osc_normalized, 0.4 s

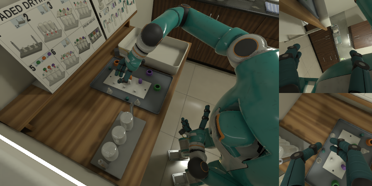R 509 -285 172, 52 2 -85, 6 -100 1, 21, tips 0 -18 145, 12 19 146, -12 19 146. L 159 -140 45, -31 -94 -12, -40 1 92, 126, tips 0 75 145, 12 -74 147, -12 -74 147. Base. Camera 472 116 630, -8 -56 -82, -100 8 4

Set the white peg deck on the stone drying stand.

[-0.093, -0.344, -0.153, 0.006, -0.016, -0.429, 0.67, 0.000, 0.000, 0.000, 0.000, 0.000, 0.000, 0.000, 0.000, 0.000, 0.000, 0.000, 0.000, 0.000, 0.000, 0.000, -1.00, 0.000, 0.000, 0.000, 0.000, 0.000, 0.000, 0.000, 0.000, 0.000, 0.000, 0.000, 0.000]
